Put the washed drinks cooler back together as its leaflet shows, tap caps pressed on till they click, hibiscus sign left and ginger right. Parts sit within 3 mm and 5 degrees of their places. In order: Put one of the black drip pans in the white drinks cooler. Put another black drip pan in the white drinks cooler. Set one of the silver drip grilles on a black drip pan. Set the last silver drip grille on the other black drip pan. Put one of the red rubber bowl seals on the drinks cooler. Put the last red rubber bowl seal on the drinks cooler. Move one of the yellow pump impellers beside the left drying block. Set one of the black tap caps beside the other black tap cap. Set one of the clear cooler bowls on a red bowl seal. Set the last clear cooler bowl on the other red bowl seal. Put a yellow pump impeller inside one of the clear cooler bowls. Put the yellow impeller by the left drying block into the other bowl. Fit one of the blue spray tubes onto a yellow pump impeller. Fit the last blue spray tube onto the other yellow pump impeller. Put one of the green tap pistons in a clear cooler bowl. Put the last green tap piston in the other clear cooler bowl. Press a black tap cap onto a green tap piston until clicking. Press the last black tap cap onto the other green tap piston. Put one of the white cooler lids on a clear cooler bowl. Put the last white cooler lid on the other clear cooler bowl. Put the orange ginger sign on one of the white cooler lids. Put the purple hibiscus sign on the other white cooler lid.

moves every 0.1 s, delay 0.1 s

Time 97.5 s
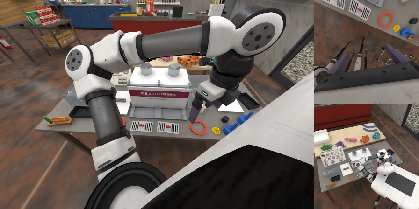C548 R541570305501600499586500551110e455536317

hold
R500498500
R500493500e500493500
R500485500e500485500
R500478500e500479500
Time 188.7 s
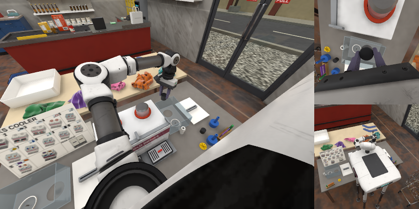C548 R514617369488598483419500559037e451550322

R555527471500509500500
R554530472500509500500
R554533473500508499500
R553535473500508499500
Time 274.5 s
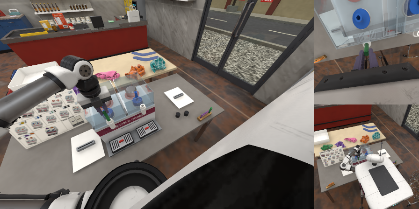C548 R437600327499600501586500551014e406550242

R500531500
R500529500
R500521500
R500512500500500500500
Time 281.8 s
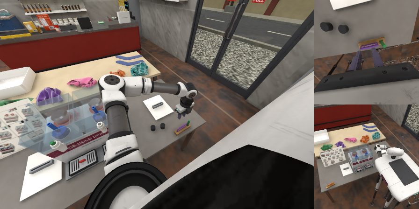C548 R544648354499600500584501555030e457564328

R542524512
R530518508
R516509505
hold
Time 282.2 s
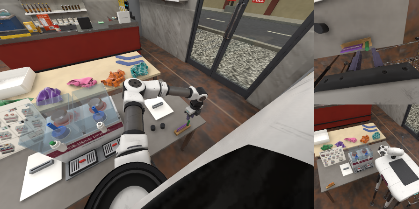C548 R560658358499600499584501555030e475572335

hold
hold
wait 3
R500500499
hold
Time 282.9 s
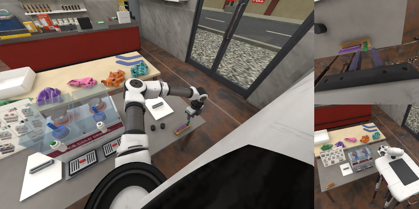C548 R560658358500600500584500555030e476573335

hold
hold
R498509498500499500500
R497518496
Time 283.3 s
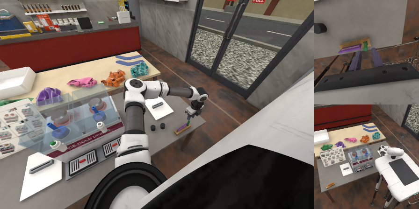C548 R560659358500600500583500555030e476574335

R498522497
R500519499
R500512500
hold
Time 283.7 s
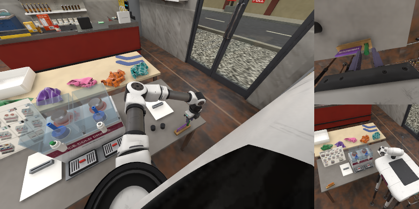C548 R559666357500600500583500556030e477577335

hold
hold
R500500500500500500470
hold
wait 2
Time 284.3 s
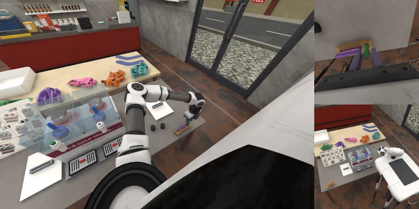C548 R559667357500600500583500556023e477578335

hold
hold
R500494500
R500484500
R498471499
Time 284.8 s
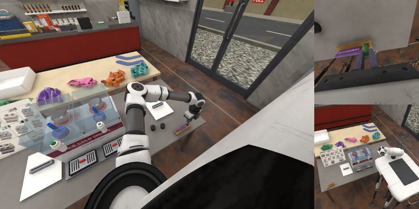C548 R559666357500600500583500556014e477577335

R494461498
R484455496
R470455492
R457459488
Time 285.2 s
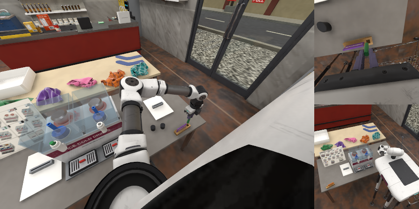C548 R556651356500600500583500556014e471569333

R447466485
R442471484499501500500
R440474483
R439474483
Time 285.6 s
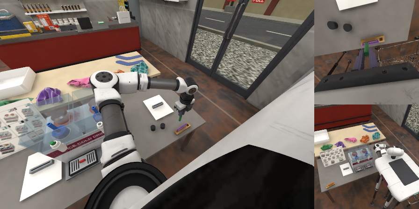C548 R536635351501600501583499555014e451558324

R439474483
R439474484499501501500
R439474484
R439474484
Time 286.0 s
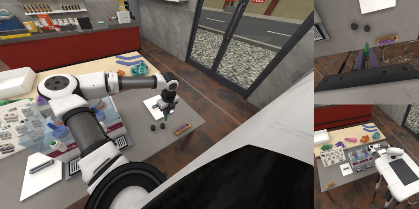C548 R511624344501600501584499554014e429551306

R440474484
R440474484
R440474484499501500500
R439473484
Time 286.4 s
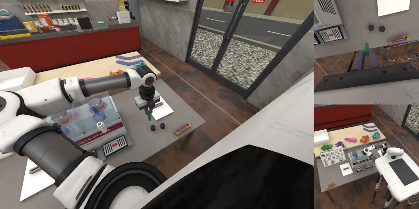C548 R486613337500600501584499554014e414548282

R439473484
R439473485500501501500
R440474485
R440474485
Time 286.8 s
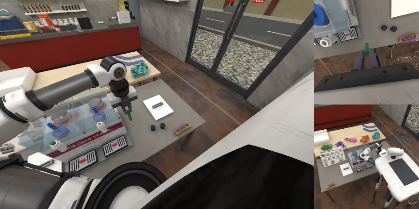C548 R461602330501600501585499553014e407549257

R440475485
R445481487
R455490489
R467501492
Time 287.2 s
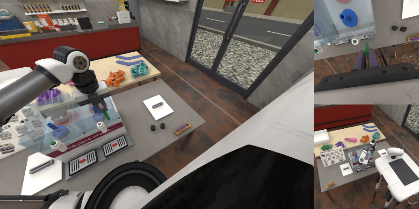C548 R437592323501600501585499553014e406551240

R480512496
R491515498
R497509499
R499502500500501500500
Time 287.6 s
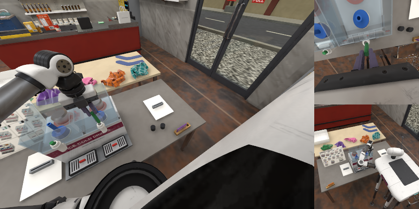C548 R427595321500600500585499552014e405554235

hold
hold
R499503500
R499506500
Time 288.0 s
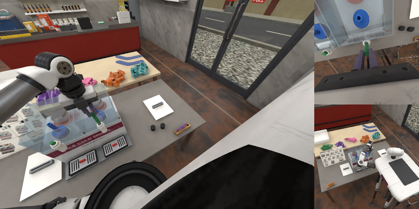C548 R427595321500600500586500552014e405555235

R499508500
R499508500
R499507500
R500506500
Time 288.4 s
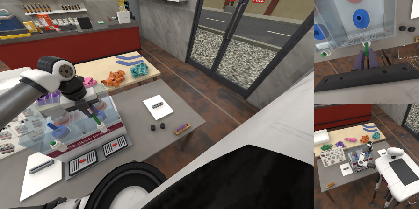C548 R427598321500600500586499552014e405556235

R500504500
hold
hold
hold
R500512500
